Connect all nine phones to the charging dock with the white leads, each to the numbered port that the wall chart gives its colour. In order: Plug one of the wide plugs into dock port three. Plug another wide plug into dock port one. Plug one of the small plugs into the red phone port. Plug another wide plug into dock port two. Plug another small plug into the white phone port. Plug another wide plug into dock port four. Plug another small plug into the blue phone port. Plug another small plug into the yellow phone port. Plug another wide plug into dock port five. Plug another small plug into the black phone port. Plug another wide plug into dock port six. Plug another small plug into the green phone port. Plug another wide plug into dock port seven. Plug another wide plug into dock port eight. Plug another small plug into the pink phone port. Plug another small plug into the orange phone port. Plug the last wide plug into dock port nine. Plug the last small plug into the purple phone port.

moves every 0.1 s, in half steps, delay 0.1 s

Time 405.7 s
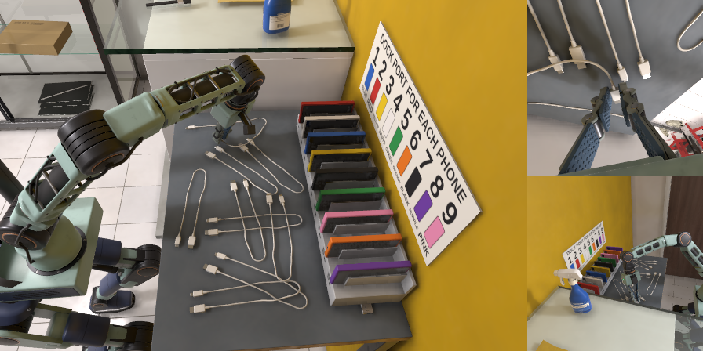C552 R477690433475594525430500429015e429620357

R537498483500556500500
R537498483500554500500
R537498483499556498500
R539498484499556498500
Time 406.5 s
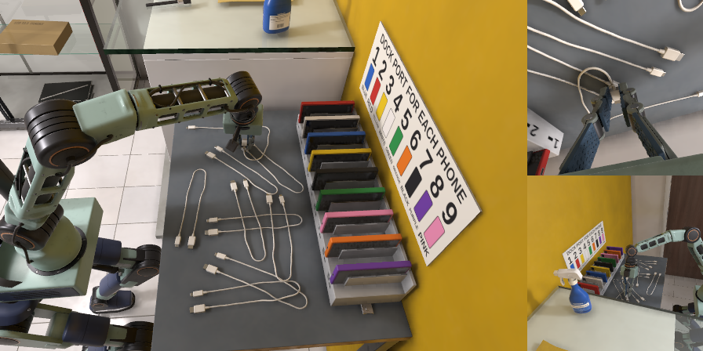C552 R494689425502593535400499508015e418612355

R537498485500556500500
R538498487502556499500
R540498486499556498500
R538496487499556498500
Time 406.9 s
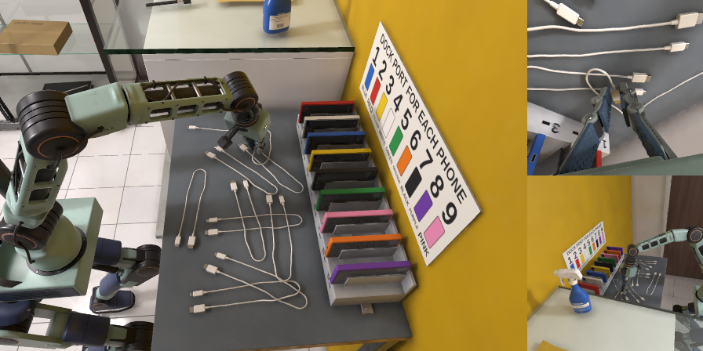C552 R502689422517593532413499549015e415610358

R538496487499556498500
R538498487500556500500
R540500489500556500500
R541498487499556498500
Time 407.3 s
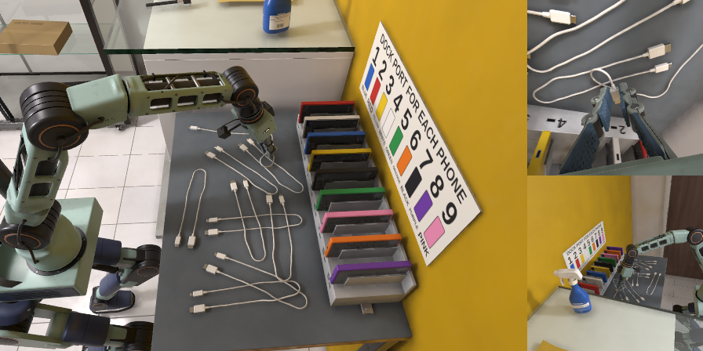C552 R511688419528593522441499581015e415610363

R538498487499556498500
R538502487499552498500
R537502488500538497500
R534502491502526499500
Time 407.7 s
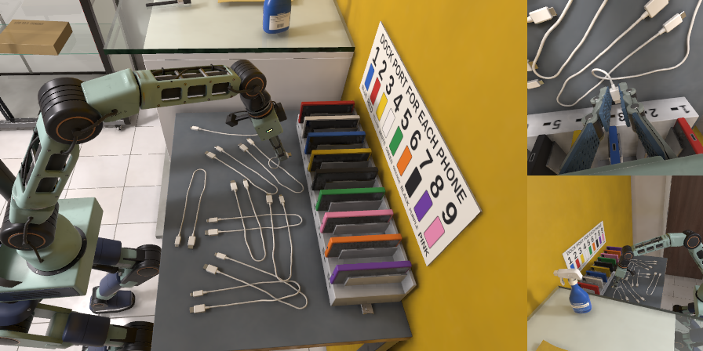C552 R520688417535594508479500598015e418613370

R525502496500514500500
R518502501
hold
hold
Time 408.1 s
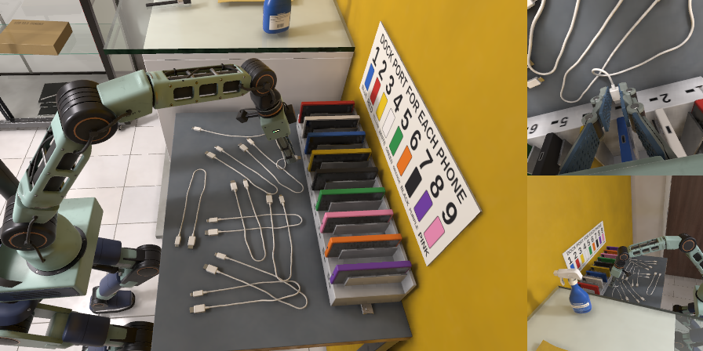C552 R526689416535593504491499600015e423617373

hold
hold
hold
hold
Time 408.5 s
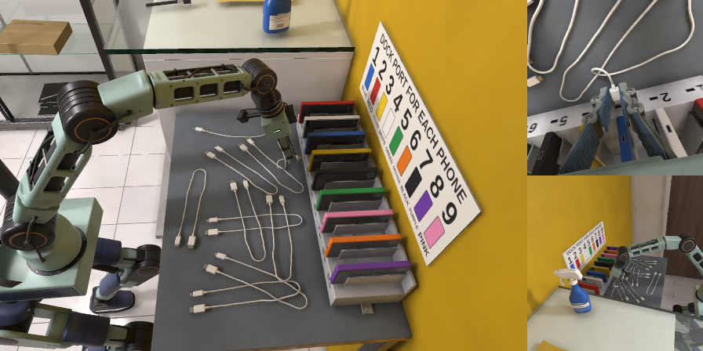C552 R526688416536593504491499600015e423617373

hold
hold
hold
R507500499
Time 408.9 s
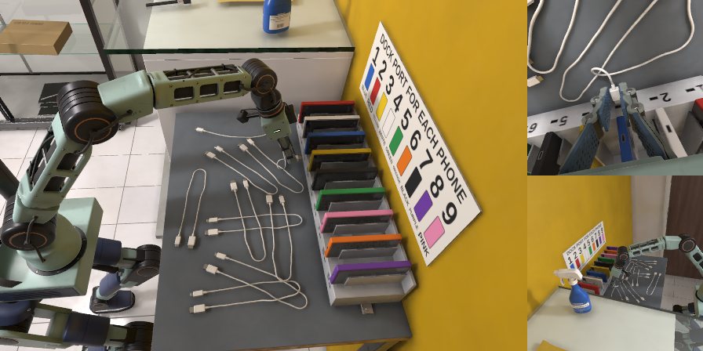C552 R526688416536593504491499600015e423617373

R513500500
R518500501
R521500501
R523500500500500497500
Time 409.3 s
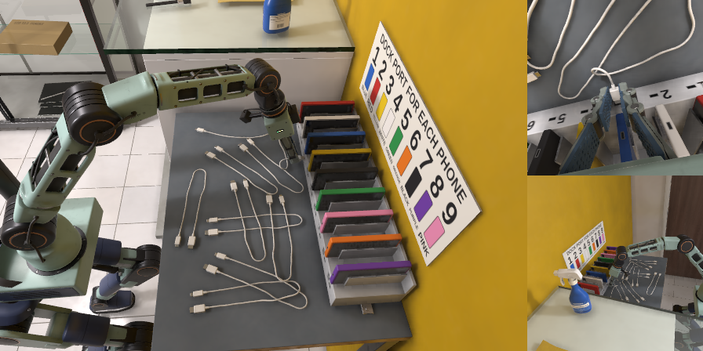C552 R528688416535593504491499600015e425619374

R530500502
R530500502
hold
R517500502e501498492
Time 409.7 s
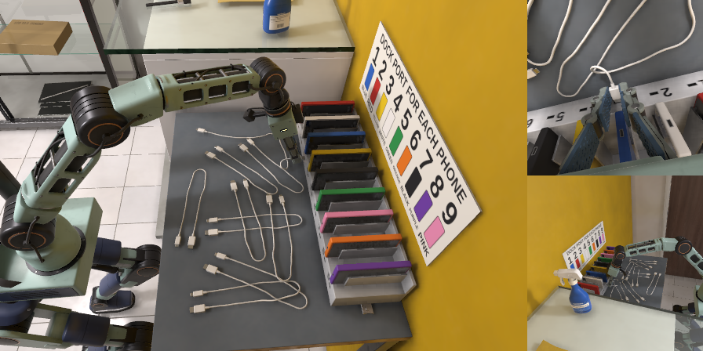C552 R529688416533594503491500600016e427621375

R513500500e494494489
R510500500e495492494
Re497496500
hold
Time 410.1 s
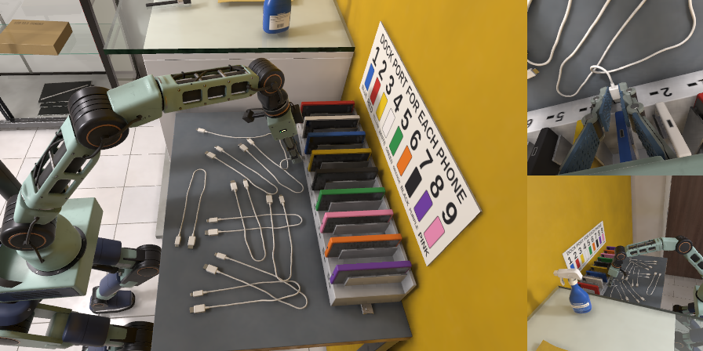C552 R529688416535594504491500600015e427620373

hold
R502498499
R492498499
R489498496
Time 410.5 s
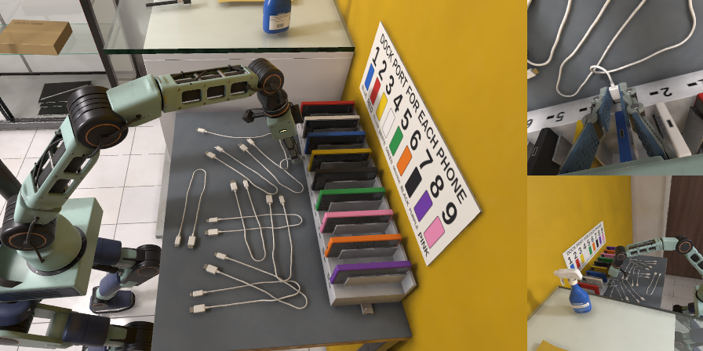C552 R529688416535594504491499600015e426620373

hold
R509500498
R518500501
R522502502
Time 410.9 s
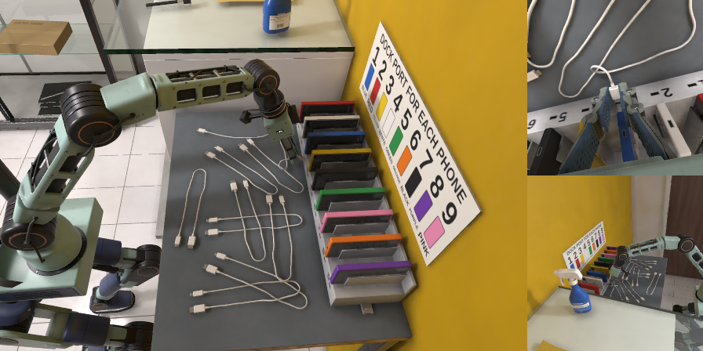C552 R528688415537593504491499600015e425619372

R521500501
R518500501
hold
R506502501
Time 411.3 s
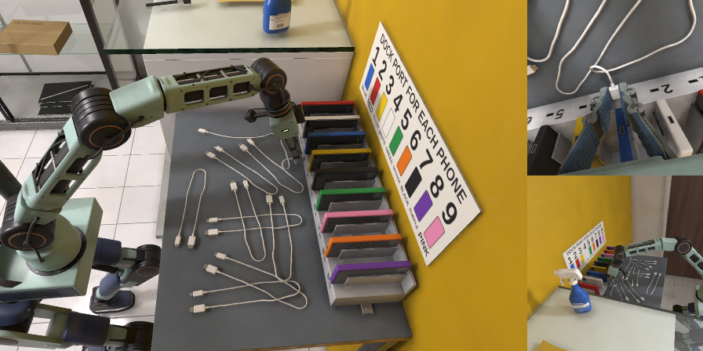C552 R530688415535594504491499600015e428622374

R496500498
R494500499
hold
hold
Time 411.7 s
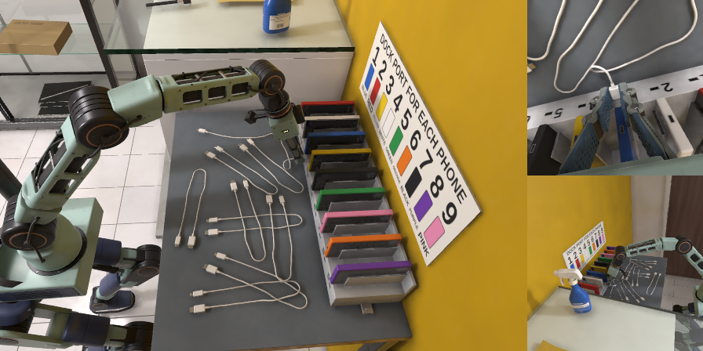C552 R531688415537593504491499600015e426620373

R500500500500500500500
hold
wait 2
R500500500500500500510
R500500500500500500507
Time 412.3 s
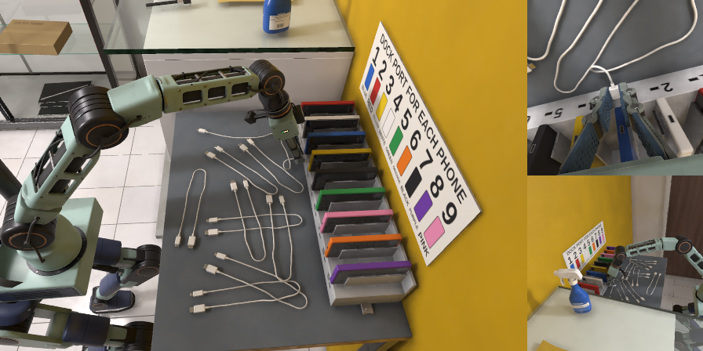C552 R531688415537593504491499600015e427620373

hold
hold
hold
hold
R492490499
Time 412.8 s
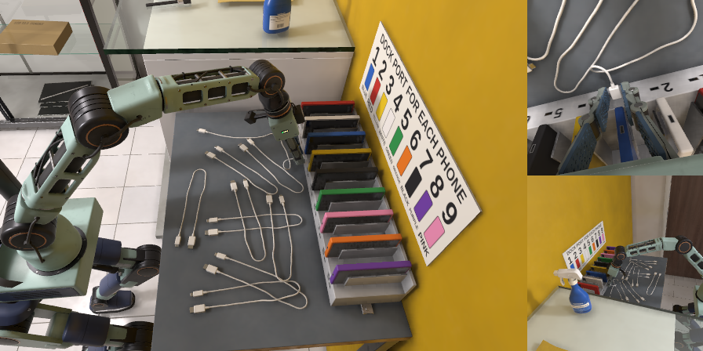C552 R531688415537593504491499600022e427620373

R486480498500500503503
R482470499500492503500
R478472502498482501500
R473478504500468500500
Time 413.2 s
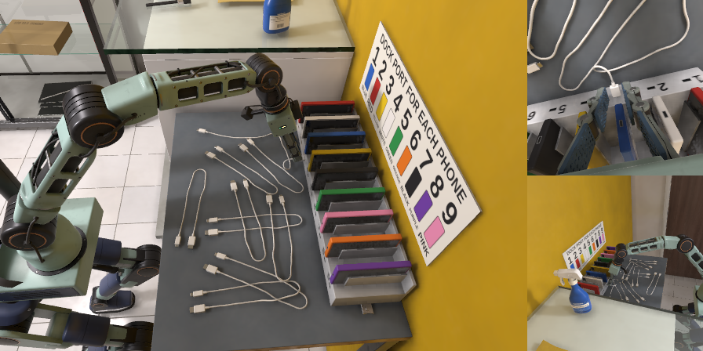C552 R528684415536593505486499599025e425619372

R471490505500454500500
R472500507501448502500
R472502510500446503500
R472502510498444501500
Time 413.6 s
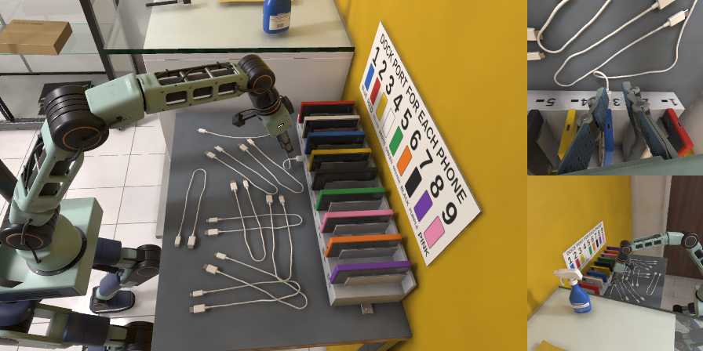C552 R521682417532593517453500588025e421615366

R472502510500444500500
R471504508501444502500
R473504509501444502500
R475504510500444500500
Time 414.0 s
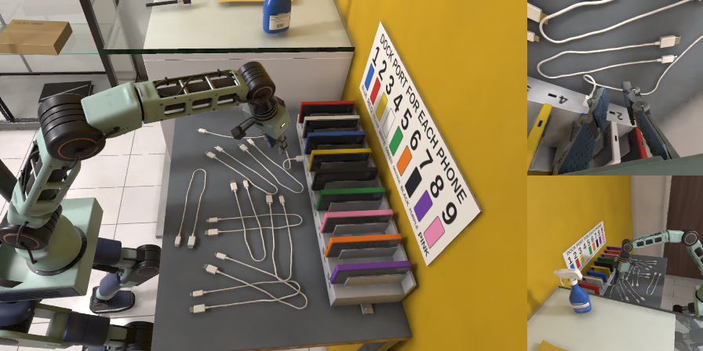C552 R515682419522593528421500561025e421614360

R473502511498444501500
R473502511498442501500
R473504511500444500500
R473504511500446500500
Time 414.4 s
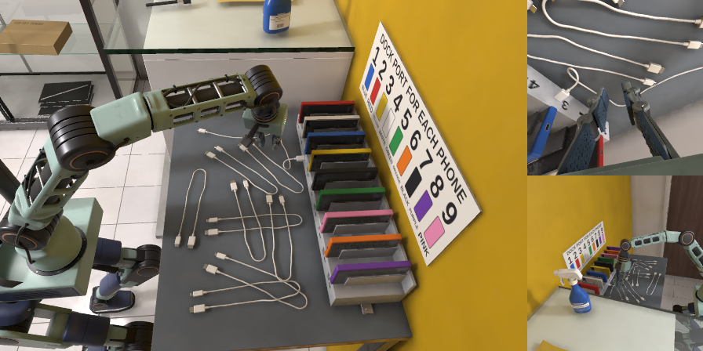C552 R509683421508594534402501522025e425617357

R473504511500444500500
R474508513498444501500
R474508513498444501500
R473510514501444502500
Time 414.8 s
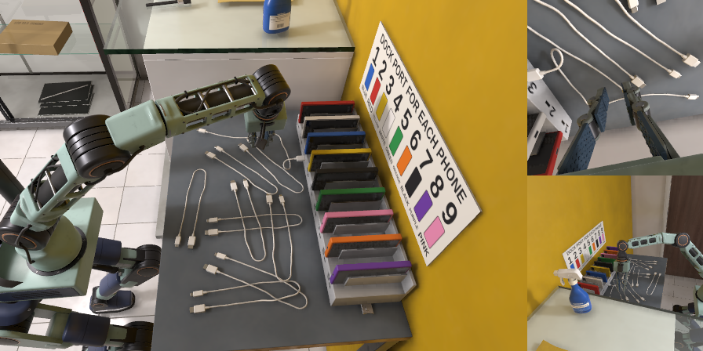C552 R503684424494594534402501479025e431622356

R476510512500446500500
R476508512500446500500
R476508512500450500500
R482506509500464500500
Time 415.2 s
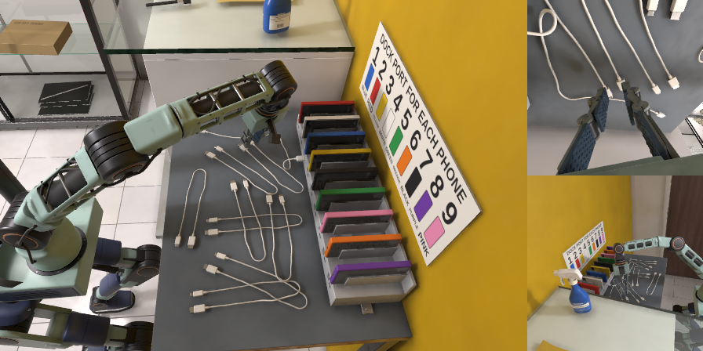C552 R498686426481594528419501441025e437628360

R488504507498478501500
R495502504498490501500
R498502501500496500500
hold
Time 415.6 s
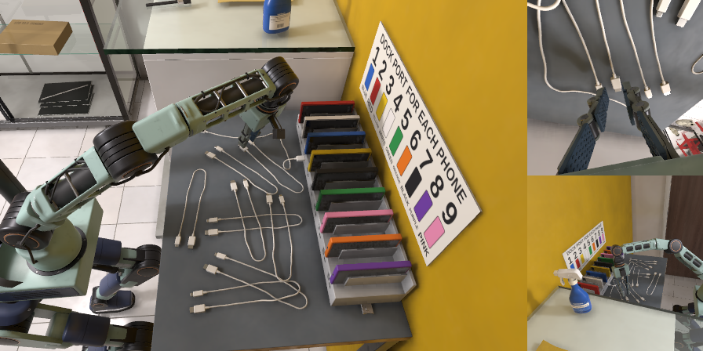C552 R496687428476594524429500430025e439631363

hold
R499510498500502500500
R496522498500504500500
R493530498500504500500
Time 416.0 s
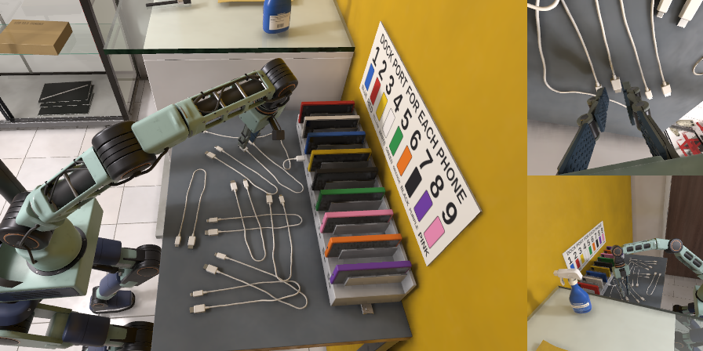C552 R495688427477594525428501430025e439630362

R494528499500504500500
R497522500
R498516501
R500508500
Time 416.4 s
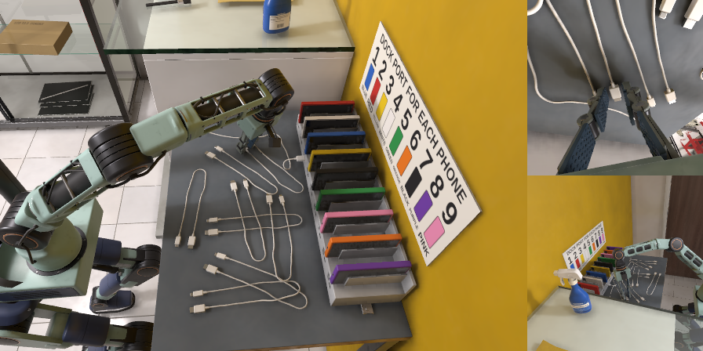C552 R494694427477594525427501432025e438629360

hold
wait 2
R500500500500500500475
hold
hold
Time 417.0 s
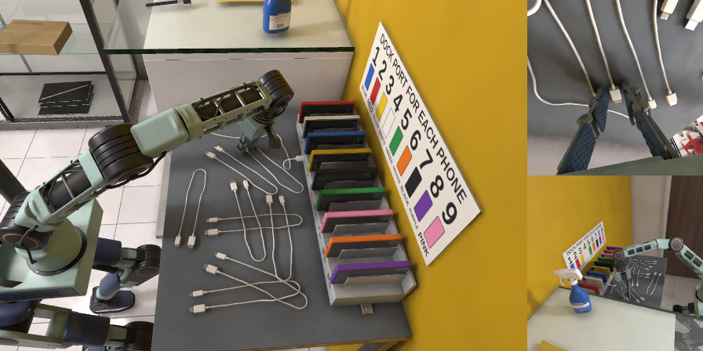C552 R494695427477594525427501432025e438629360

hold
hold
hold
hold
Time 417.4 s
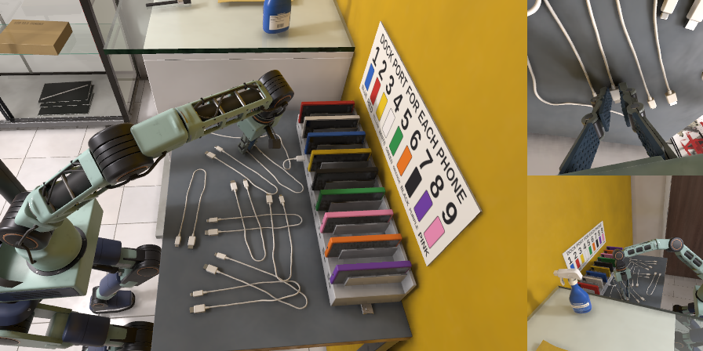C552 R494695427477594525427501432015e438629360

hold
R500494500500502500500
R501490502500506500500
R505486503500516500500
R512486506501528502500
R518490509501542502500
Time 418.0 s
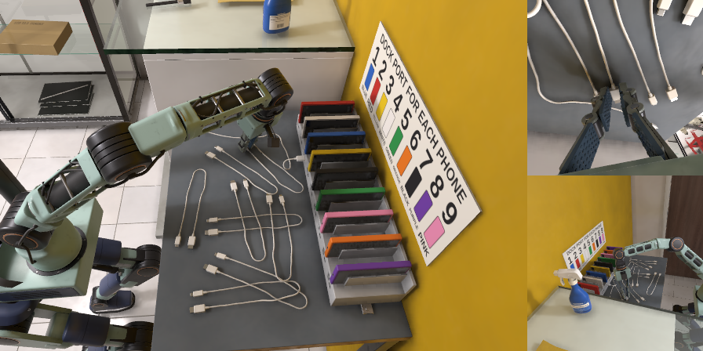C552 R495693428479594527423501436015e437628360

R519496511500550500500e483482488
R519496511500552500500
R520496512502554499500
R520496512502552499500
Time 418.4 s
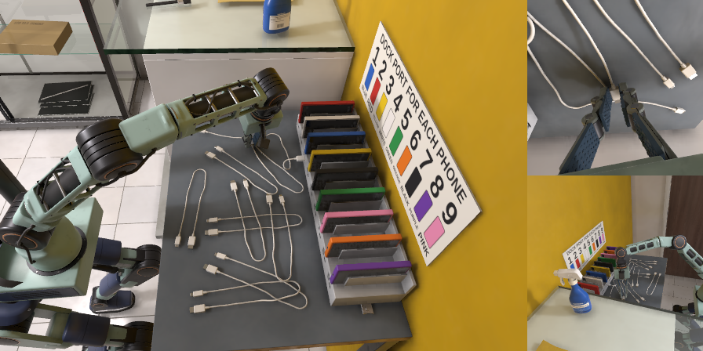C552 R499691430489594533405500468015e434625358

R520496512500554500500
R520496512500552500500
R520496515499552498500
R520496515499552498500
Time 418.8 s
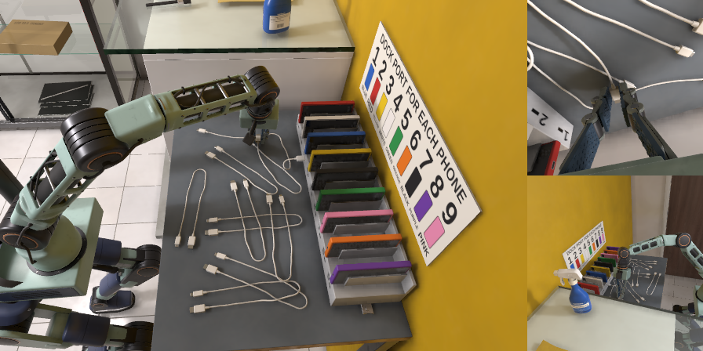C552 R503690433503593535400500508015e428620360

R520496515500552500500
R520496515500552500500
R520496515502554499500
R521496516502554499500
